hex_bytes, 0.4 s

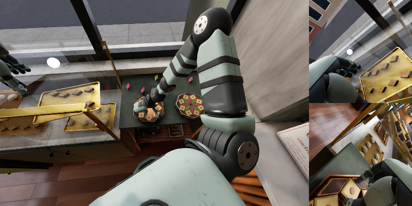R -78 585 285, 0 100 3, -100 1 -3, 21, tips 12 16 105, 13 62 105, 6 37 58, -8 34 52. L -352 222 209, 0 100 0, 50 0 -87, 81, tips 13 10 103, 18 -89 104, 3 -89 105, -11 -90 102. Base. Head -30 58. Camera 615, 0 85 53, 100 0 0

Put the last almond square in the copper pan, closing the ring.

800800800800800800AC08007F0800800822800800800800800800800800800800800800800000800800800800800800800800800800800800800800800800800
